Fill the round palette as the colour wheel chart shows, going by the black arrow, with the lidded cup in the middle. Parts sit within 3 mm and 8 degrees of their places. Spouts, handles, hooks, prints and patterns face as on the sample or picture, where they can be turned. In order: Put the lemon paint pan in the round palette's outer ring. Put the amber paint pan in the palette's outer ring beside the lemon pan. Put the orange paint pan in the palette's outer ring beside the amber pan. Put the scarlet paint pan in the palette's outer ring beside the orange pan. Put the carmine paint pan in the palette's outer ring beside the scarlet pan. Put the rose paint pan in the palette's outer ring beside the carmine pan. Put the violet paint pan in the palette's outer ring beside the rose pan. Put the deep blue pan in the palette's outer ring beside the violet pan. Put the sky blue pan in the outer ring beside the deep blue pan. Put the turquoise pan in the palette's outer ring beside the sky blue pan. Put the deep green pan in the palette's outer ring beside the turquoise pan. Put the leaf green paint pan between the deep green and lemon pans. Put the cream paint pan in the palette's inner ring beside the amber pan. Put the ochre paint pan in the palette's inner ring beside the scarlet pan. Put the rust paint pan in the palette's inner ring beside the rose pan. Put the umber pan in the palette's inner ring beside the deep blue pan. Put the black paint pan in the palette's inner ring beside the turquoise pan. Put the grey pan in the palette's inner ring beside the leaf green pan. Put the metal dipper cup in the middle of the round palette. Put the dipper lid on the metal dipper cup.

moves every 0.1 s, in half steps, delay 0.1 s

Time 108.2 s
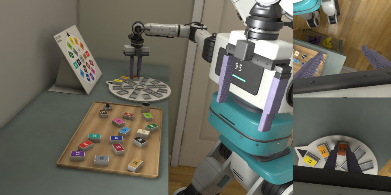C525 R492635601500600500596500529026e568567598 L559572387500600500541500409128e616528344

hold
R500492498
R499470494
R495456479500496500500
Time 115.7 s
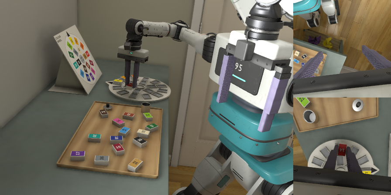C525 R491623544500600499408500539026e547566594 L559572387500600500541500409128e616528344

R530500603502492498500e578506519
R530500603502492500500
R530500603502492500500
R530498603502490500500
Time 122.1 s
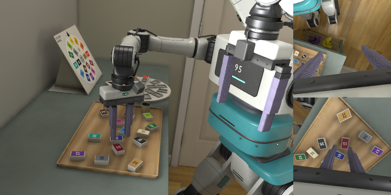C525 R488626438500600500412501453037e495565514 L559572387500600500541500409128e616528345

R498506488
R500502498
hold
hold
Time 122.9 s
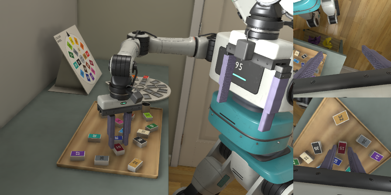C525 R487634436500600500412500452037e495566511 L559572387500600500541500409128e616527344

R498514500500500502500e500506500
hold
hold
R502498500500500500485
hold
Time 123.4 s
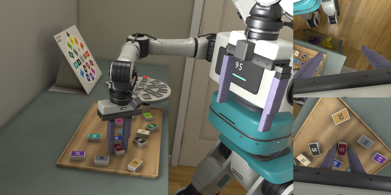C525 R487636436500600500412500452037e495569511 L559572387500600500541500409128e616527344

hold
hold
hold
hold
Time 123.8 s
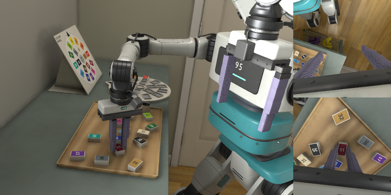C525 R487636436500600500412500452026e495569511 L559572387500600500541500409128e616527344

hold
R500500500500500500496
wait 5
R500474500
R501450504
R504442526500506500500
R510448553500512498500
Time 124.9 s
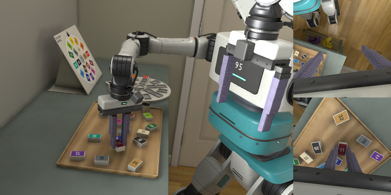C525 R487631436500600500412500452026e495566511 L559572387500600500541500409128e616527344

R516466580500518498500
R521486598502522500500
R524496606502524500500
R524500608502526498500
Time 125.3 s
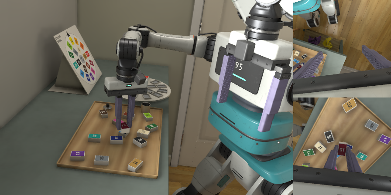C525 R490623452499600500407499464026e495563527 L559572387500600500541500409128e616527344

R522502608502524498500
R522502608502524498500
R524500608502524498500
R524500608502524500500
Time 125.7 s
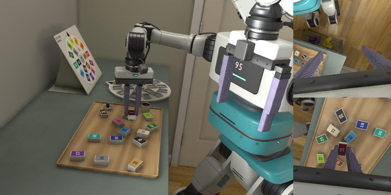C525 R495623476500600500402500482026e501564551 L559572387500600500541500409128e616527344

R522502608502524500500
R522502608502524498500
R522500606500524498500
R522500606500524500500
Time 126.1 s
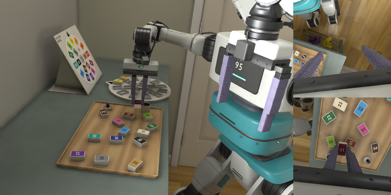C525 R500623500500600500400500500026e515565573 L559572387500600500541500409128e616527344

R522500606502524500500
R522500606502524500500
R524500608502524498500
R524500608502524498500e616510543 Le498500500
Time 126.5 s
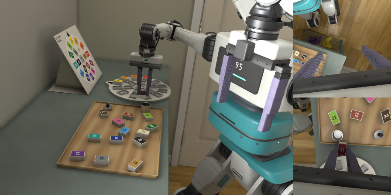C525 R505623523499600499402500519026e539566590 L559572387500600500541500409128e616527344

R522500606502524500500
R522500606502524500500
R522500608502526500500
R522500608502526500500e593510500
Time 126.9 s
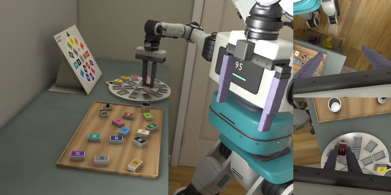C525 R510623547500600499407500536026e565568598 L559572387500600500541500409128e616528344

R522500606502524500500e589500497
R522500606502524500500e578482492
R522500606502524500500
R522502604502522500500
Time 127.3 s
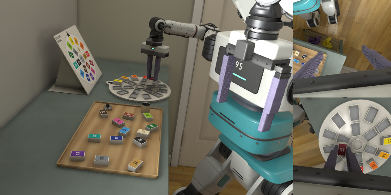C525 R516623570500600499416501554026e585567597 L559572387500600500541500409128e616527344

R519510596502520500500
R516518582502518500500e529504494
R512526555502512500500
R506528527502506502500
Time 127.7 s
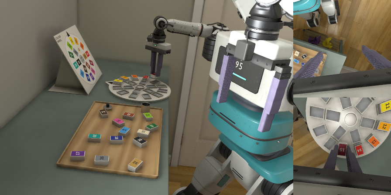C525 R520625591500600499425501566026e594566595 L559572387500600500541500409128e616527344

R501518510
R500506502500502500500
hold
hold
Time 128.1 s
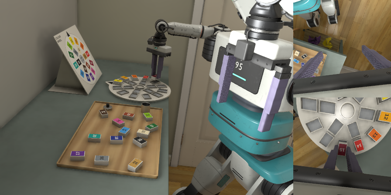C525 R521629595500600500427500568026e596567595 L559572387500600500541500409128e616527344

R500510500
R500520500
R500522500
R500518498
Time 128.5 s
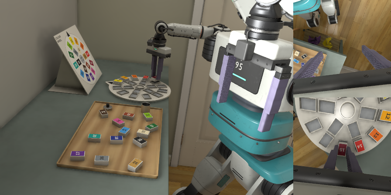C525 R521632595500600500427500569026e596567595 L559572387500600500541500409128e616527344

R500514498
R500510500
R500506500
hold
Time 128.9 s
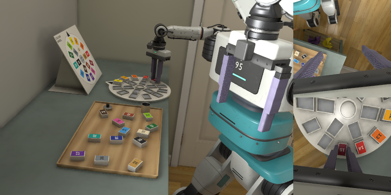C525 R521635595500600500427500569026e596567595 L559572387500600500541500409128e616527344

hold
R500500500
hold
hold
hold
R500500500500500500511
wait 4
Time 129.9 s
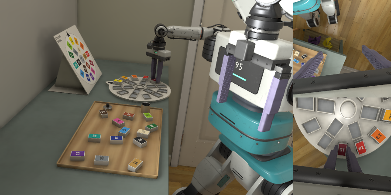C525 R521635595500600500427500569027e596567595 L559572387500600500541500409128e616527344

hold
R500492498
R497470494
R493456479500496500500
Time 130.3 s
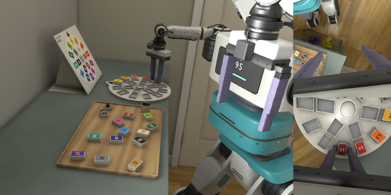C525 R521634595500600500427500569037e596567595 L559572387500600500541500409128e616527344

R484460448500484500500
R474474421500474500500e461498510
R468488406500464500500e445506512
R466496398498460500500
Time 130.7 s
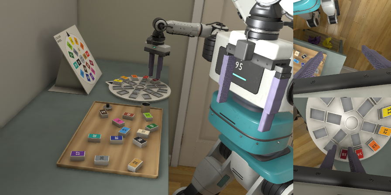C525 R517626584500600501420500560037e591565596 L559572387500600500541500409128e616527344

R466500394498458498500
R466500394500456500500
R466500394500456500500
R466500396498458500500
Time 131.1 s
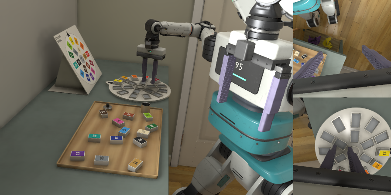C525 R510626561500600501405500532037e575565598 L559572387500600500541500409128e616527344

R466502396498458500500
R464500396498456500500
R464500394498456500500
R466500394498458500500
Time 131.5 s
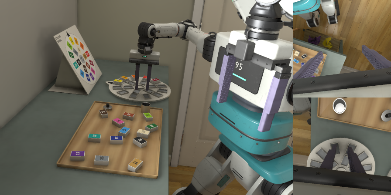C525 R502626538500600501400500499037e550565595 L559572387500600500541500409128e616527344

R466500396498458500500
R464500396498456500500e395504435
R464500394500456500500e404498426 Le500498500
R466500394500458502500
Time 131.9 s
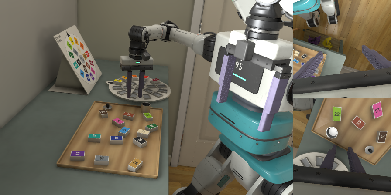C525 R494626515501600500406501466037e526567583 L559572387500600500541500409128e616527344

R466500396498458502500
R467500400498458500500
R470502407498464500500
R474506421498472500500
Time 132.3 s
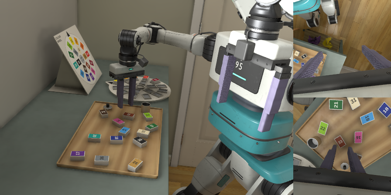C525 R487626492501600501422501438037e507567563 L559572387500600500541500409128e616527344

R481510444498482502500
R489510467498490502500
R496506486
hold
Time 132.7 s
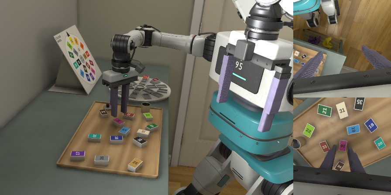C525 R483627479500600500432500427037e501568551 L559572387500600500541500409128e616527344

R500500500
hold
R500508500
R500530502
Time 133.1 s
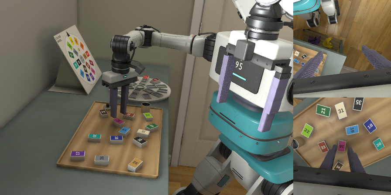C525 R483628479500600500432500427037e501568551 L559572387500600500541500409128e616527344

R501544504
R501538504
R500524500
hold
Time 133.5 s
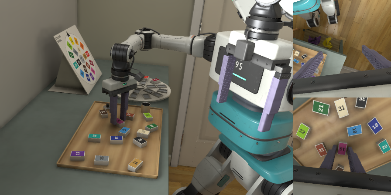C525 R483636479500600500432500427037e501571552 L559572387500600500541500409128e616527344

hold
R500500500500500500485
hold
hold
hold
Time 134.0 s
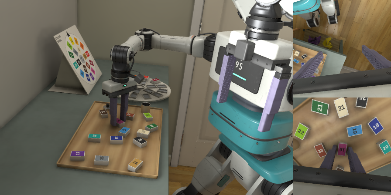C525 R483637479500600500432500427029e501571552 L559572387500600500541500409128e616527344

hold
hold
R500474500500500500496
R503448504500502500500
R512440525500516500500
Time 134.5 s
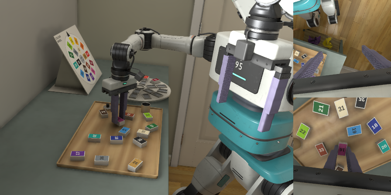C525 R483633479500600500432500427026e501571552 L559572387500600500541500409128e616527344

R522448549500530500500e521474545
R531468574500542498500
R540486591502552498500
R545498598502558498500
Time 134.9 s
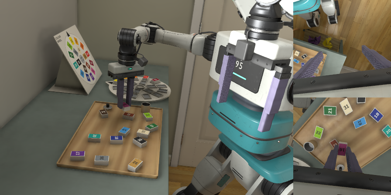C525 R488623492500600499416499446026e506566561 L559572387500600500541500409128e616527344

R545500598500558500500
R545500598500558500500
R545500598502558498500
R543500599502558498500
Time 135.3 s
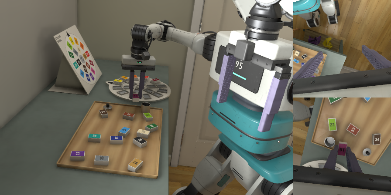C525 R498623513499600499401499488026e524566581 L559572387500600500541500409128e616527344

R543500597502556498500e608500559
R545500596502556498500e615506551
R543500599500556500500e623506538
R543500599500558500500e627504527
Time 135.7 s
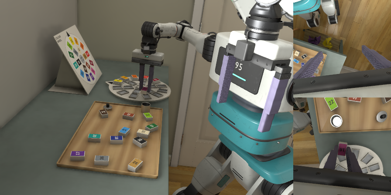C525 R508623535500600500405500532026e548566594 L559572387500600500541500409128e616528344

R545500598502558498500e624504516
R545500598502556498500e620504502
R543500599502556500500e616504493
R543500599502558500500e607502486
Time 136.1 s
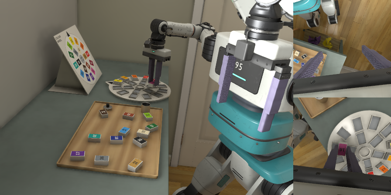C525 R518623557500600499428501569026e576567598 L559572387500600500541500409128e616527344

R543502597502556500500e596504479
R540510589502550500500e575504477
R534518576502542500500e558502479
R522526549502528500500e538502486
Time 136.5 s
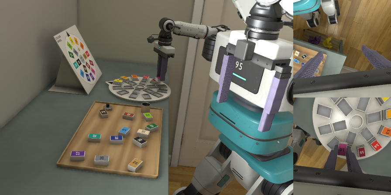C525 R527625577500600499461501592026e598568594 L559572387500600500541500409128e616527344

R510528527502516500500e517504493 Le500506500
R503518510
hold
hold
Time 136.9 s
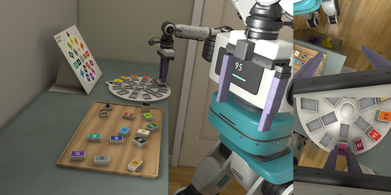C525 R529630582500600500471500596026e603568592 L559572387500600500541500409128e616528344

hold
R500510500
R500522500
R500524500
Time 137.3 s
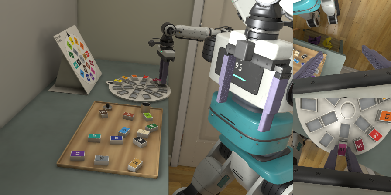C525 R529631582500600500471500596026e603569592 L559572387500600500541500409128e616528344

R500518500
R500514500
R500510500
R500506500
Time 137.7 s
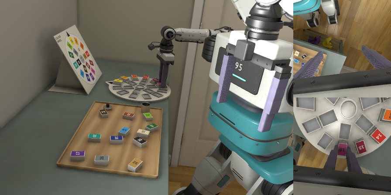C525 R529635582500600500471500596026e604569592 L559572387500600500541500409128e616528344

hold
hold
R500500500
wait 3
R500500500500500500511
hold
hold
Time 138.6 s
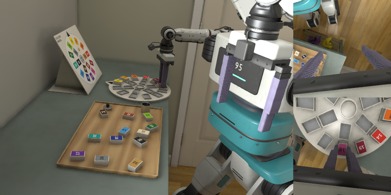C525 R529635582500600500471500596026e604569592 L559572387500600500541500409128e616528344

hold
R500492498
R497472494
R491458483
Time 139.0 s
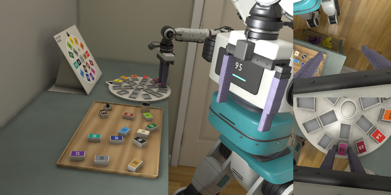C525 R529634582500600500471500596037e604569592 L559572387500600500541500409128e616528344

R479458455
R469470430498502498500e445498522
R463486415e424500522
R458496407500504500500e410496522
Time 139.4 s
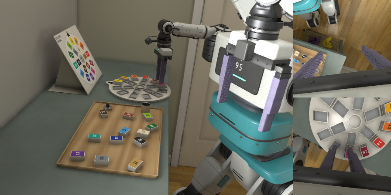C525 R524626570500600500472500596037e596567594 L559572387500600500541500409128e616528344

R457500403e397494517
R455500404e388498511
R455500404498504500500
R457500403
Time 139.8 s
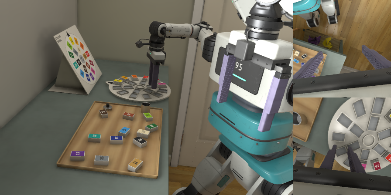C525 R514626549500600501473500596037e574566598 L559572387500600500541500409128e616528344

R457500405498504500500
R455500406
R455500404498502502500
R455500404500504502500
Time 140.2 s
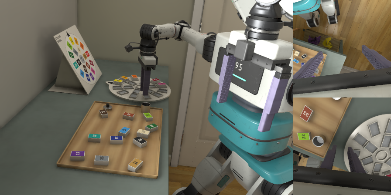C525 R505626528501600500476500597037e546566594 L559572387500600500541500409128e616528344

R457500405
R457500405498502500500
R457500403498502500500e414502426
R455500404498504500500e421500421
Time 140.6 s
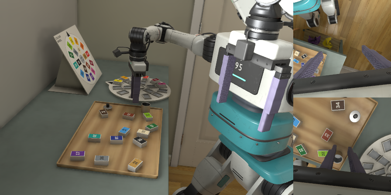C525 R495626507501600500478500598037e522568579 L559572387500600500541500409128e616528344

R455500404e431500415
R457500405500502502500e438500412
R457498405498502502500
R455500406498502502500
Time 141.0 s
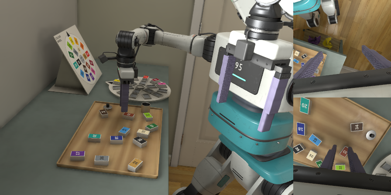C525 R485626486501600501480500598037e505567560 L559572387500600500541500409128e616528344

R455500406498504502500
R457500405
R455500404498502502500
R455500404498502500500
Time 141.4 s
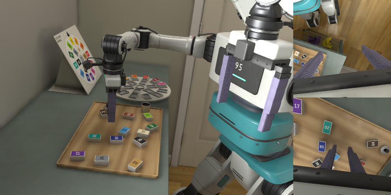C525 R476626465501600500483500599037e497567539 L559572387500600500541500409128e616528344

R455500406498504500500
R455500406
R453500406499502504500
R456500408
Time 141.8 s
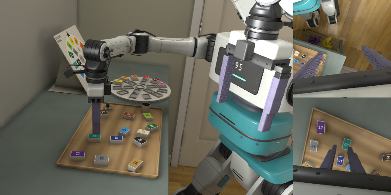C525 R466626444501600500485500599037e495567515 L559572387500600500541500409128e616528344

R459502417500502502500
R463506431
R472508450498502502500
R481510468
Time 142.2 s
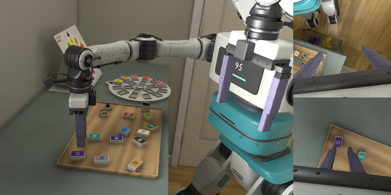C525 R459627427501600501487499599037e501565489 L559572387500600500541500409128e616528344

R490506485
hold
hold
hold
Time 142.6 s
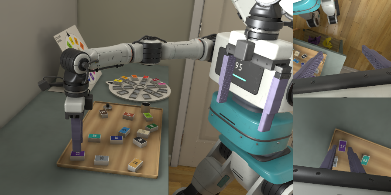C525 R457628424500600500487500599037e506565481 L559572387500600500541500409128e616528344

hold
R500524500
R500544500
R500544500
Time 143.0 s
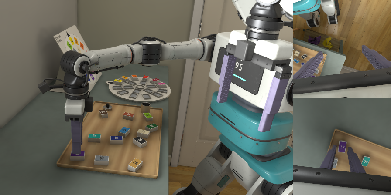C525 R457631424500600500487500599037e505566481 L559572387500600500541500409128e616528344

R500530500
R500514500
hold
hold
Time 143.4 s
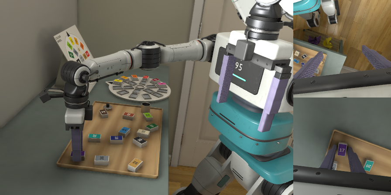C525 R457636424500600500487500599037e505569481 L559572387500600500541500409128e616528344

R502500500500500500485
hold
hold
hold
hold
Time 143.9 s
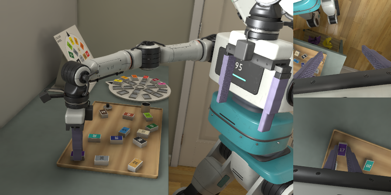C525 R457636424500600500487500599026e505569482 L559572387500600500541500409128e616528344

hold
R498474500500500500496
R501450504500498500500
R511442521500486500500
R521448543500474500500
